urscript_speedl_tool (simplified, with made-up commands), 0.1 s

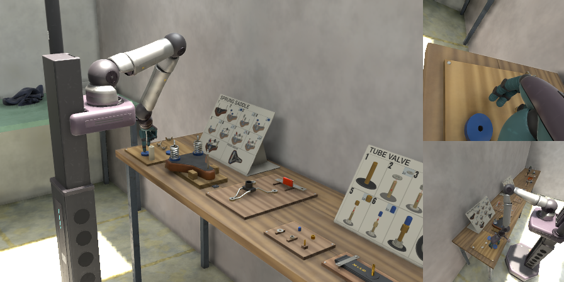R -319 827 2378, 0 100 1, 2 -1 100, 64, tips 15 7 124, 24 87 126, 7 86 126, -10 40 66, -21 39 59. Base. Camera 867, 0 32 95, 100 1 0

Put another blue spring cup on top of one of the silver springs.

speedl(in_tool([0.003, -0.001, 0.006, 0.00, 0.00, 0.00]), a=5)
rq_move(83)
set_thumb([0.000, 0.000, 0.000])
set_index([0.000, 0.000, 0.000])
set_middle([0.000, 0.000, 0.000])
set_ring([0.000, 0.000, 0.000])
set_little([0.000, 0.000, 0.000])
set_base([0.000, 0.000, 0.00])
